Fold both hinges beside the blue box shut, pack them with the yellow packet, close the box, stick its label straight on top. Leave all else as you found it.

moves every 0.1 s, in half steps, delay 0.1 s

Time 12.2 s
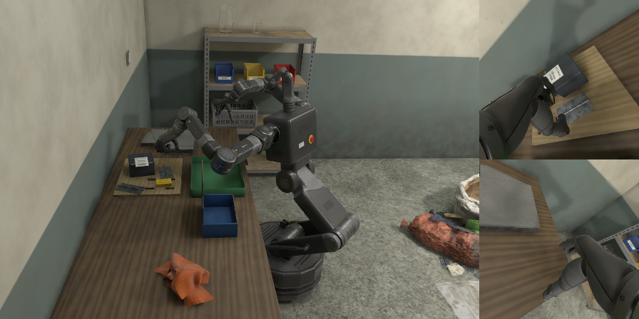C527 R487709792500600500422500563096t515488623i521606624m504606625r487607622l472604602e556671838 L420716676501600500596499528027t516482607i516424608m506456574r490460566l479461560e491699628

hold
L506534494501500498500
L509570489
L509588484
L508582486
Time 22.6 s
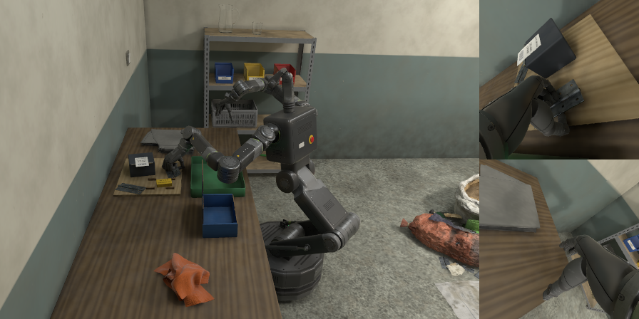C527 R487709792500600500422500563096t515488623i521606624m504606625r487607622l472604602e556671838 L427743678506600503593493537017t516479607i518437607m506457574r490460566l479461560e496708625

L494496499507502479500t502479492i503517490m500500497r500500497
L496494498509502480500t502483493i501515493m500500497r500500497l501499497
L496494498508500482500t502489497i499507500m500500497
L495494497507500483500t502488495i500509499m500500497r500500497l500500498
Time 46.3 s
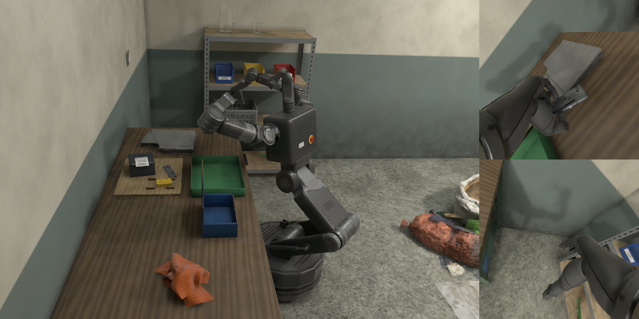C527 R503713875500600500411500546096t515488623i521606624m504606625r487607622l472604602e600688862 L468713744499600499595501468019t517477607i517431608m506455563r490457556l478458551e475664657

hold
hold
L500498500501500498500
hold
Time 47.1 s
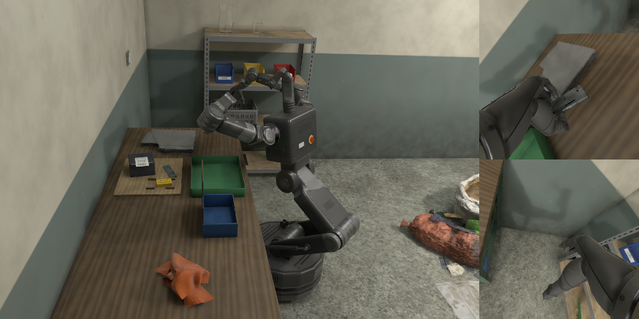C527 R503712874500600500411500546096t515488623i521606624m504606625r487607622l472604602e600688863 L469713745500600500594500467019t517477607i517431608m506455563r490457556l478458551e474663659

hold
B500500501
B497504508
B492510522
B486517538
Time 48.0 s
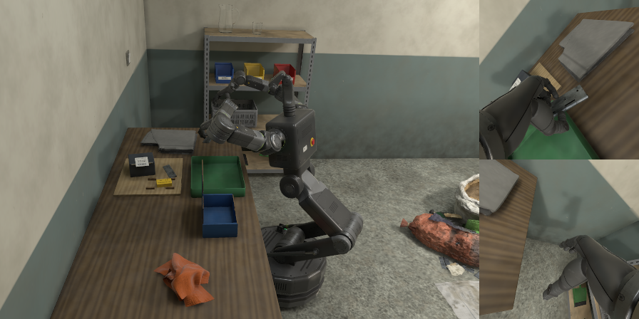C527 R480712843500600500404500529096t515488623i521606624m504606625r487607622l472604602e581688851 L469713709500600500599500484019t517477607i517431608m506455563r490457556l478458551e487663630

B474530569
B476528565
B479524557
B483519545
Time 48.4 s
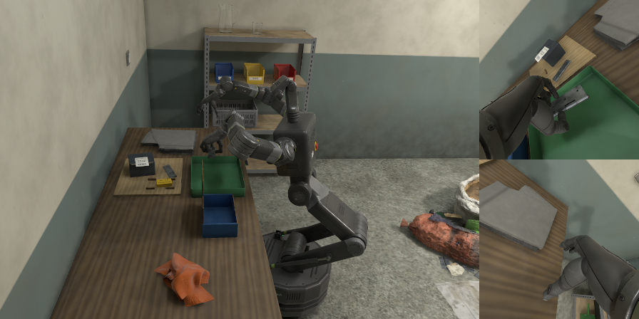C527 R460712802500600500400500509096t515488623i521606624m504606625r487607622l472604602e557688830 L476713669500600500600500504019t517477607i518431608m506455563r490457556l478458551e510663595

B489513530
B495507515
B499504509
B498509516
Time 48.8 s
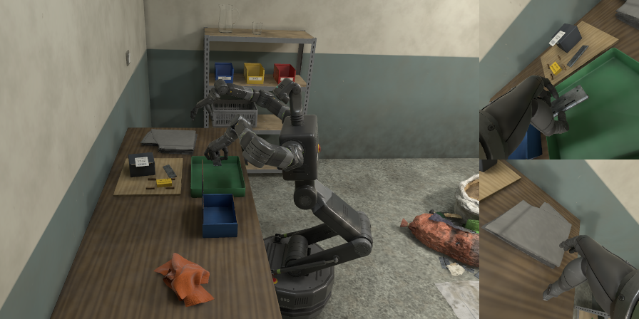C527 R455712786500600500400500501096t515488623i521606624m504606625r487607622l472604602e547688818 L481713654500600500599500512019t517477607i518431608m506455563r490457556l478458551e524662580

B496518532
B494526548
B492533560
B490538567
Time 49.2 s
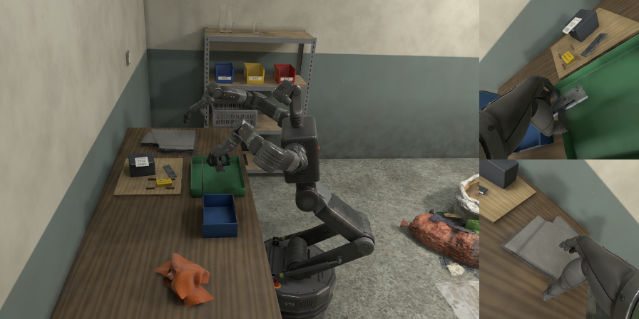C527 R445712762500600500400500491096t515488623i521606624m504606625r487607622l472604602e536688807 L486713634500600500597500523019t517477607i518431608m506455563r490457556l478458551e534663567

B489539571
B489538571
B490536568
L503496504 B492533560
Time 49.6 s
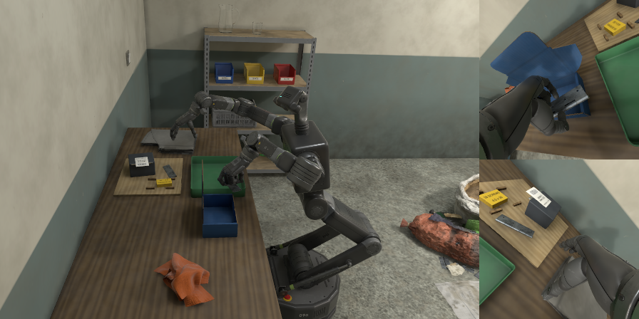C527 R435712712500600500405500470096t515488623i521606624m504606625r487607622l472604602e515688776 L502713595500600500590500543019t517477607i518431608m506455563r490457556l478458551e563663541

B493526548
B495519535
B498511520
hold
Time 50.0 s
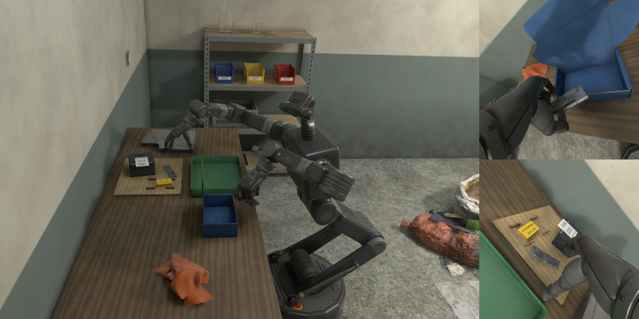C527 R435712679500600501410500457096t515488623i521606624m504606625r487607622l472604602e504688751 L517713573500600501584500554019t517477607i518431608m506455563r490457556l478458551e586662526

hold
hold
hold
hold
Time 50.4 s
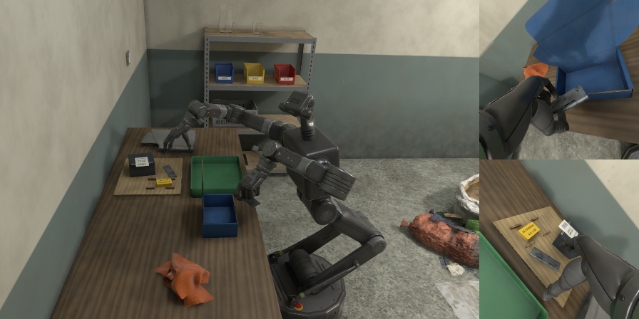C527 R434713680500600500410500457096t515488623i521606624m504606625r487607622l472604602e503688749 L516713573500600500584500555019t517477607i518431608m506455563r490457556l478458551e588663525

hold
hold
hold
L467506509
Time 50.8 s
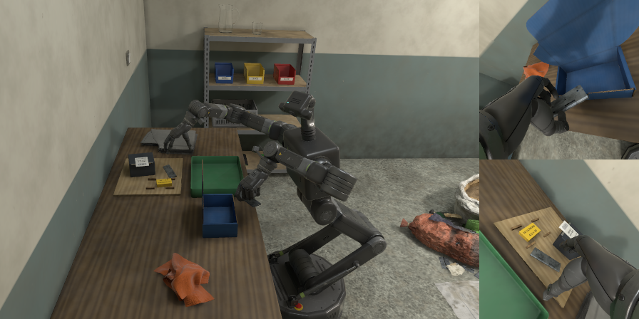C527 R434712679500600500410500457096t515488623i521606624m504606625r487607622l472604602e503688749 L516713573500600500584500555019t517477607i518431608m506455563r490457556l478458551e588663525

L433516518
L417522523
L417524523500498500500
L425526520e426496530
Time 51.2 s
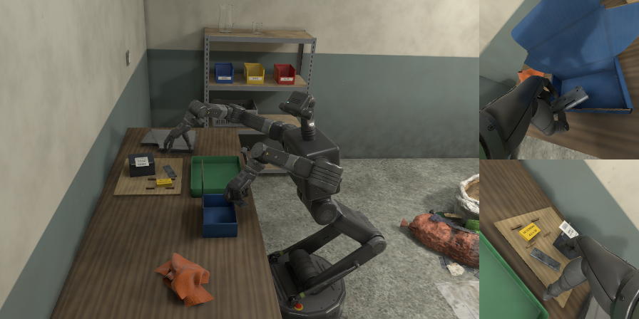C527 R434713679500600500410500457096t515488623i521606624m504606625r487607622l472604602e503688749 L501718577501600500583499555019t517477607i518431608m506455563r490457556l478458551e574657531

L434532516
L448548508501500503500
L462562502
L480570498
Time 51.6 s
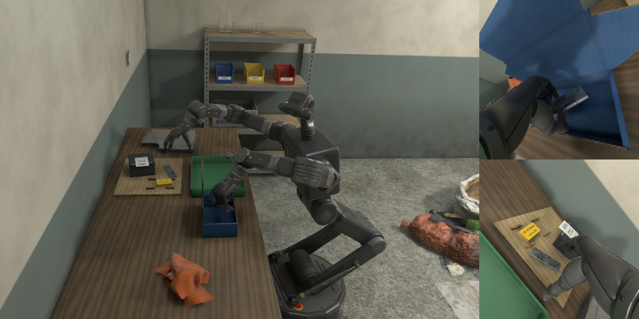C527 R434712679500600500410500457096t515488623i521606624m504606625r487607622l472604602e503688749 L489728579500600500583500555019t517477607i518431608m506455563r490457556l478458551e562660536

L495568497
L503562499
L502552501e479530497
L502536501
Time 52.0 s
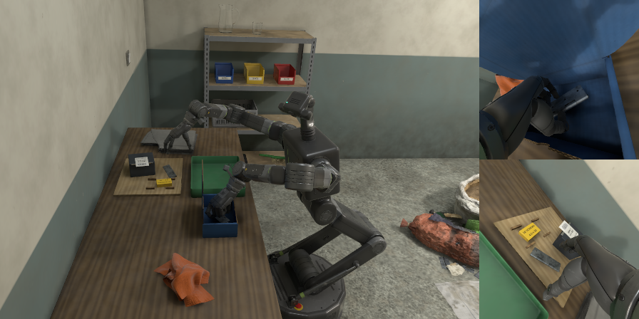C527 R434712679500600500410500457096t515488623i521606624m504606625r487607622l472604602e503688749 L488741579500600500583500555019t517477607i518431608m506455563r490457556l478458551e558663536

L503522499
L503508499
hold
hold
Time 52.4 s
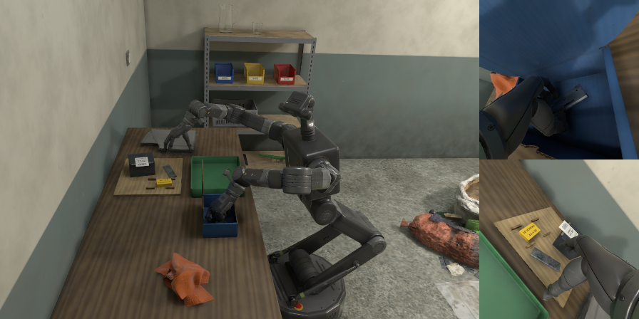C527 R435712679500600500410500457096t515488623i521606624m504606625r487607622l472604602e503688749 L488745579500600500583500555019t517477607i518431608m506455563r490457556l478458551e556667535

hold
Rm500499500
Ri498500500m500485500r500492501l500499501
Ri496500500m500453485r500462496l502480507
Ri495500500m501444465r502437471l505448498
Rm502457453r502445450l507437471
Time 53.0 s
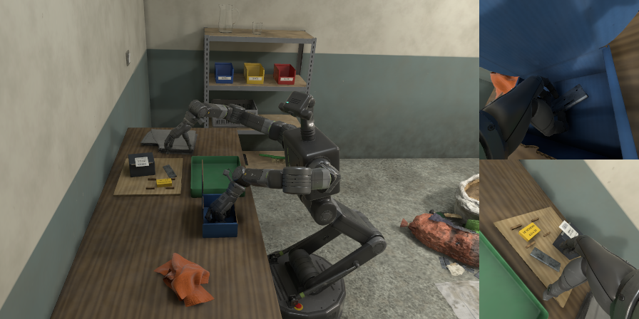C527 R434712679500600500410500457093t515488623i519606624m504587624r487594623l472600605e503688749 L487745579500600500583500555019t517477607i518431608m506455563r490457556l478458551e556667535

Ri498500500m502481463r502472451l505457452
Rr501495472l502486460
Rl500500481
Rr500501497
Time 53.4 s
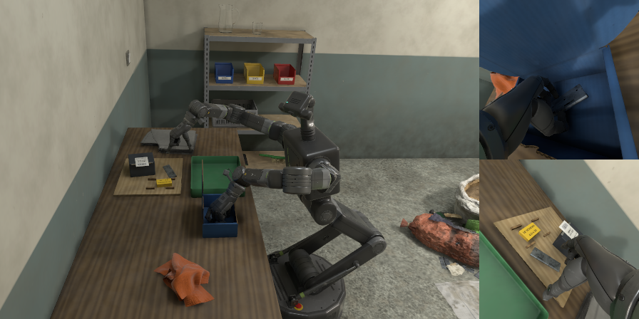C527 R434712679500600500410500457072t515488623i516605624m506544576r490540570l478538565e503688749 L487745579500600500583500555019t517477607i518431608m506455563r490457556l478458551e556667535

R499502497t500505501i500495501r500500498l501500498 Lt500496499i501506498
R495508497t500511501i500489501 Lt500499500i500501500
R491514495t500512501i500489501 Lt500501500i500499500
R489516494t500511500i499487496 L503498499t500502500i500498500
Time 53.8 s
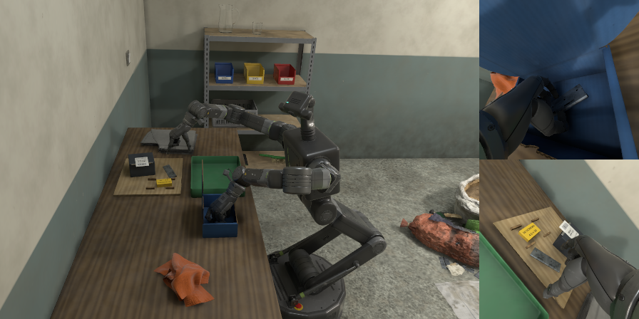C527 R434713679500600500410500457064t515493624i516600625m506543575r490540566l479539560e502689748 L488745579500600500583500555019t517477607i518431608m506455563r490457556l478458551e556667535

R489516494t500510494i499487487 L503490499t500503500i500497500
R489516494t500512487i501486483 L503474499t499504500i499497500
R490516492t501512483i501495490 L502448501t499505500i499494500m500501504r500502503l500501501
R489516494t500505491i501497494 L504420500t500503500m500502507r500503504l501503503
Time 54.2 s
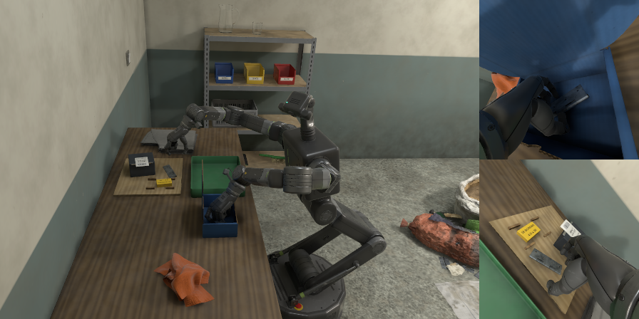C527 R431717678500600500410500457039t515508619i515581614m506543575r490540566l479539560e501690747 L488743579500600500583500555023t517480607i518428608m506455563r490457556l478458551e557666535

R489516496t499502497i499500500 L514408499i499497499m500502508r500502506l501502505
R489516494t499503500i500496499m500500499r500500499l500500499 L530408496m500500506l500501503e544474490
R490516492t500501498i500499499r501500500l500501500 L541422479501498503500t500499499m500499504l500500502
R489516494500498500500t500502500i500497499r500500499 L545438456507494508500m500499503r500500502l500500502
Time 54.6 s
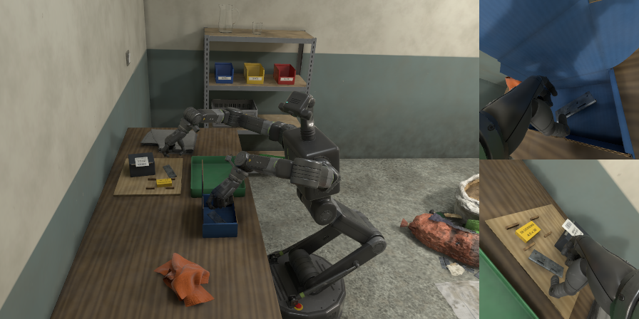C527 R428721677500600500410500457031t515515610i516578609m506543574r490540566l479539559e500692745 L490726578500600500583500555027t517483607i516424608m506457571r490460562l479461556e564659535

R489516494t500507500i501493498m500500497r500500498l500500498 L545456431510490515500t499499500r500500502
R490516492t501500498i500501499m500500501r499500500l500499500 L540470410514486519500r500500502
R489516494r500500501 L537478399517484523500r500500502l501500502
R489516494 L536480397516484525500r500500502
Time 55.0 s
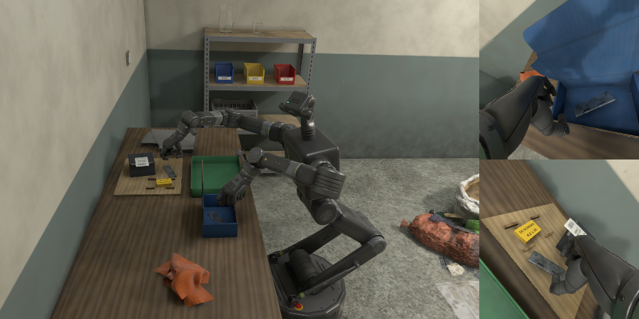C527 R426725675501600500410501456024t516520609i517573607m506543572r490540565l479539558e499693743 L499715565490599507579504561027t516482607i516424607m506456574r490460564l478461557e584665524

R489516494499500502500 L538480398516484525500
R489516496 L536480401517486523500l500500501
R492512498 L536480399517484523500
L536480399514484524500
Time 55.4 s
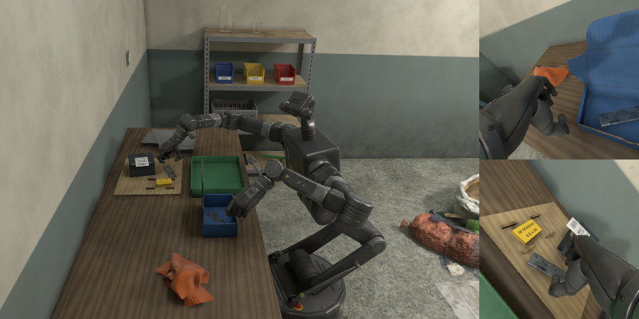C527 R423729674500600500410500456029t516516607i516577607m506543575r490540566l478539559e498695741 L505711544471594517571509570027t516482607i516424607m506456574r490460566l479461559e606686517

L537480399514484524500
R501498503 L536480401517484523500e549580515
L529484422513486518500e533554514
L515492465e515522506
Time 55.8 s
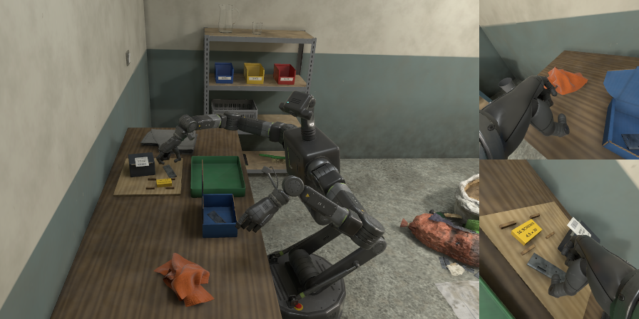C527 R422730674500600500410500456029t516516607i516578607m506543575r490540566l478539559e498695741 L513707520451584525559511580027t516482607i516424607m506456574r490460566l479461560e620709520

L503496495501498503500e506504501
Le500498500
hold
hold
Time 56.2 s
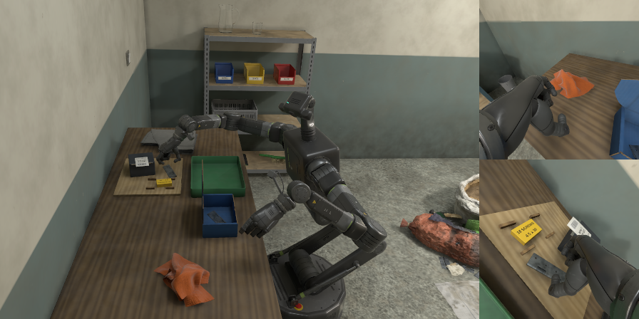C527 R422730674500600500410500456029t516516607i516578607m506543575r490540566l478539559e498695741 L513706517449582525557511581027t516482607i516424607m506456574r490460566l479461560e621710520

hold
hold
R502522508
R506546515
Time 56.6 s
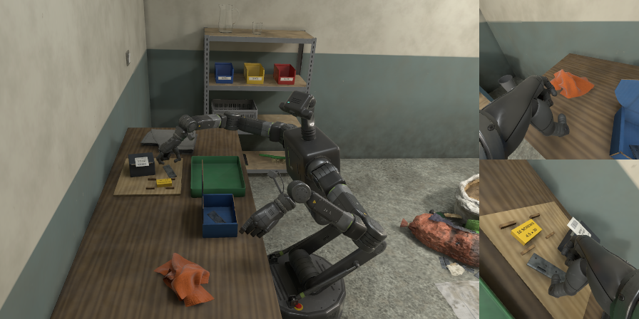C527 R422730673500600500410500456029t516516607i516578607m506543575r490540566l478539559e498695741 L513706517449582525557511581027t516482607i516424607m506456574r490460566l479461560e621710520

R506556517
R505548512
R503536506500502500500
R503522504
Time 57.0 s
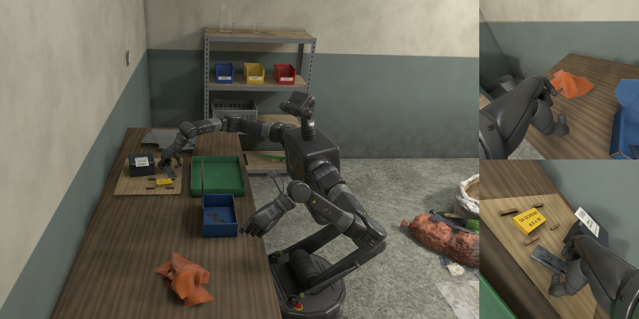C527 R423740676500600500410500456030t516516607i516578607m506543575r490540566l478539559e499700744 L513706517449582525557511581027t516482607i516424607m506456574r490460566l479461560e621710520

R501508503500500500500
hold
Rt499500500
hold
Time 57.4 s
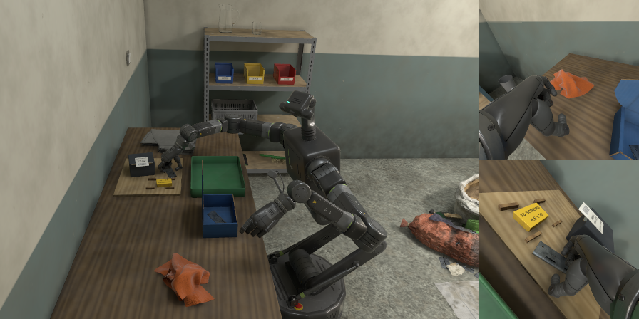C527 R423743676500600500410500457029t516516607i516578607m506543575r490540566l478539559e499701744 L513706517449582525557511581027t516482607i516424607m506456574r490460566l479461560e621710520

Rt500502500i500497501
Rt500505499i500495500
R499502502
Rt501505500i501495500
R501502503i500501500
